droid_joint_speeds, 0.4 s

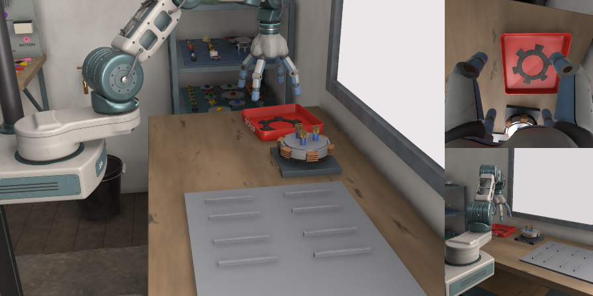R joints -18 -12 39 66 0 74 65, 637 288 140, 1 0 -100, 81 -58 0, 160, tips 0 -90 157, 89 0 157, 0 90 158, -89 0 158. Torso joints 533. Base. Camera 355 -1121 582, 9 91 -41, 99 -11 -2

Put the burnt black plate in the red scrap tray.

[0.17, -0.24, -0.48, 0.41, 0.00, 0.06, 0.07, 0.00, 0.000, 0.000, 0.000, 0.000, 0.000, 0.000, 0.000, 0.000, 0.000, 0.000, 0.000, 0.000, 0.002, 0.000, 0.000, 0.000]
